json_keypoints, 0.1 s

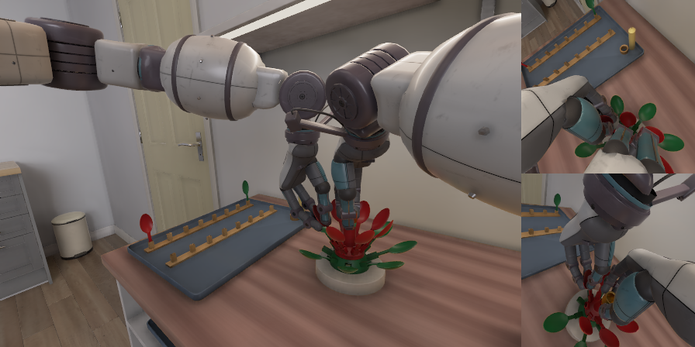R 785 53 127, 0 1 -100, 91 42 0, 22, tips 21 35 153, 34 76 154, 8 78 154. L 784 108 106, 5 -50 -86, -6 -86 50, 0, tips 21 -52 151, 34 -69 156, 9 -68 156. Base. Camera 348 -146 323, 70 68 -23, 68 -73 -7
{"right": {"points": [784.5, 52.3, 247.4, 765.8, 44.3, 127.3, 803.7, 62.0, 127.5], "thumb": [21.1, 34.7, 153.2], "index": [33.6, 75.9, 153.5], "middle": [8.3, 77.8, 153.6]}, "left": {"points": [778.4, 168.8, 209.1, 783.7, 99.7, 110.7, 784.8, 117.0, 100.6], "thumb": [20.9, -52.4, 150.9], "index": [33.7, -68.8, 156.1], "middle": [8.8, -68.4, 155.6]}, "base": [0.0, 0.0, 0.000]}

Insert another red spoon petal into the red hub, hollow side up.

{"right": {"points": [784.3, 52.6, 245.1, 760.5, 42.3, 125.0, 807.9, 64.5, 125.2], "thumb": [21.1, 28.8, 153.2], "index": [33.6, 83.0, 154.5], "middle": [8.3, 85.9, 154.6]}, "left": {"points": [778.1, 169.7, 208.1, 783.0, 96.3, 112.2, 784.6, 122.1, 97.1], "thumb": [20.9, -43.4, 151.9], "index": [34.7, -80.8, 156.1], "middle": [8.8, -76.4, 154.6]}, "base": [0.0, 0.1, 0.001]}
